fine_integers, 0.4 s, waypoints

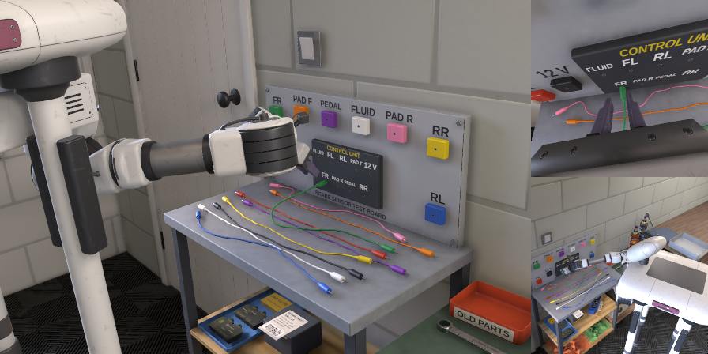R 817 -178 106, 67 -20 -71, -29 -96 0, 24. Camera -343 -784 572, 79 51 -34, 52 -85 -7
81674,-17845,10593,27760,-4168,11432,2369

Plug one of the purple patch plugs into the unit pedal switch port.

79499,-13810,12179,29522,2147,12235,2369
